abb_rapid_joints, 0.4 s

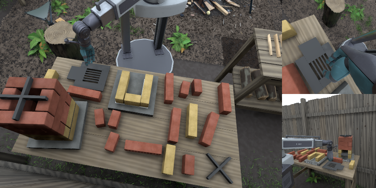R joints 56 83 71 -1 -79 124, 394 -481 125, 62 -4 -78, -78 -5 -62, 23, tips 15 28 122, 21 66 123, 4 66 123, -12 66 120, -27 68 108. Torso joints 619. Base. Camera 1067 -298 990, -42 12 -90, 18 98 4
MoveAbsJ [55.7,82.9,70.7,-1.1,-79.1,123.6], vmax, fine, tool0;
g_MoveTo 22.6;
Set_thumb [15.2,28.4,122.4];
Set_index [20.9,66.0,123.2];
Set_middle [3.8,66.0,123.2];
Set_ring [-12.4,66.4,119.6];
Set_little [-27.4,68.4,107.8];
Set_torso [618.6];
Set_base [0.0,0.0,0.0];

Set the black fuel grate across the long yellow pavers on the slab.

MoveAbsJ [64.7,81.2,86.3,4.5,-71.8,128.7], vmax, fine, tool0;
g_MoveTo 22.4;
Set_thumb [15.1,28.6,122.4];
Set_index [21.0,65.9,123.3];
Set_middle [3.8,65.9,123.2];
Set_ring [-12.5,66.4,119.6];
Set_little [-27.5,68.3,107.8];
Set_base [0.0,-0.2,0.0];
